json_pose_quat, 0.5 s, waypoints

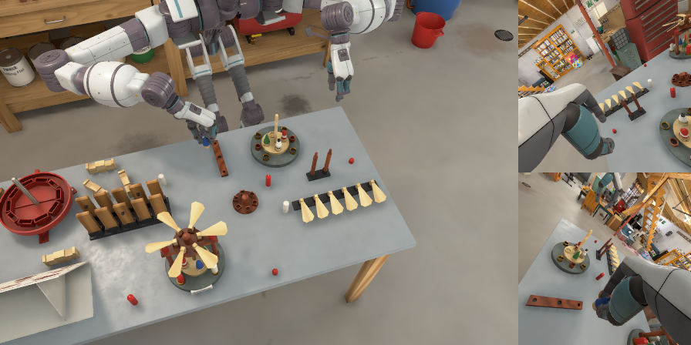R 610 -287 200, 14 -3 -99, 52 85 5, 4, tips 22 40 153, 25 73 155, 9 56 79. L 656 194 276, 5 -1 -100, -99 13 -5, 22, tips 21 -28 153, 22 -87 154, 9 -54 93. Base. Camera 1475 -479 1299, -50 23 -83, 42 91 0
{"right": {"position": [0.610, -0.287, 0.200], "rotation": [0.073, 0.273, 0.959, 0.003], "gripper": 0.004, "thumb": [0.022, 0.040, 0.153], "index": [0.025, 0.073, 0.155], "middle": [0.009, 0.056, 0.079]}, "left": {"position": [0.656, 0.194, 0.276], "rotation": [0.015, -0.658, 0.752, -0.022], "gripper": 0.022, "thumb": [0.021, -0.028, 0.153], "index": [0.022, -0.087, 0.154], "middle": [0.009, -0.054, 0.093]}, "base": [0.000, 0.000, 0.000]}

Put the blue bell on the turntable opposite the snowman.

{"right": {"position": [0.578, -0.141, 0.187], "rotation": [0.068, 0.152, 0.986, 0.015], "gripper": 0.000, "thumb": [0.024, 0.051, 0.151], "index": [0.026, 0.063, 0.151], "middle": [0.009, 0.055, 0.079]}}
